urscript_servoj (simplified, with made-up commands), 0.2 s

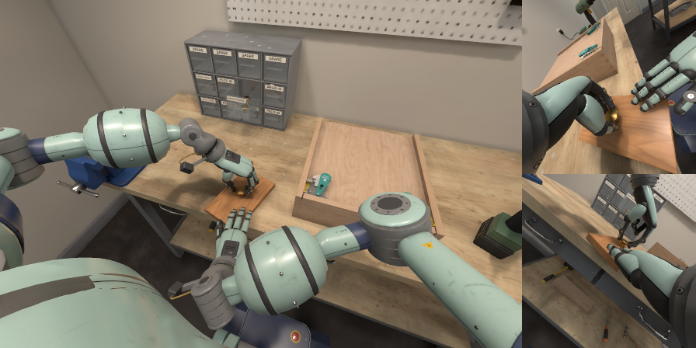R joints 65 -13 -119 107 -166 103 -62, 314 173 -20, 25 6 -97, 95 20 25, 29, tips 56 104 74, 27 144 96, 4 153 102, -17 145 97. L joints 61 64 -77 112 90 -49 -32, 462 207 48, 1 1 -100, -30 95 1, 23, tips 14 -26 124, 24 -64 125, 6 -63 124, -10 -42 56. Torso joints 470. Camera 123 26 534, 63 22 -74, 33 -94 0
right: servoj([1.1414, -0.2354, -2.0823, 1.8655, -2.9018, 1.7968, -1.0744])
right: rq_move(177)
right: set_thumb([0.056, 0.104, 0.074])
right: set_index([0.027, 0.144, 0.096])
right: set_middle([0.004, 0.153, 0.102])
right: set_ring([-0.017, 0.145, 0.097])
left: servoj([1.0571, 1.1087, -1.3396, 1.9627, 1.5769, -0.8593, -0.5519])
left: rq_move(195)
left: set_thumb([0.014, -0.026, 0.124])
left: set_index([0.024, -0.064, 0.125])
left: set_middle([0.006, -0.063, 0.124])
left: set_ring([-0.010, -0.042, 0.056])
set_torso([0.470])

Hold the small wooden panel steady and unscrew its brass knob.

right: servoj([1.1357, -0.2214, -2.0666, 1.8580, -2.8696, 1.7588, -1.0921])
right: rq_move(216)
right: set_middle([0.005, 0.129, 0.122])
right: set_ring([-0.017, 0.144, 0.097])
left: servoj([1.0464, 1.1467, -1.3624, 2.0622, 1.2838, -0.7865, -0.0789])
left: rq_move(235)
left: set_thumb([0.018, -0.045, 0.119])
left: set_index([0.023, -0.054, 0.122])
left: set_middle([0.006, -0.057, 0.122])
left: set_ring([-0.010, -0.042, 0.057])
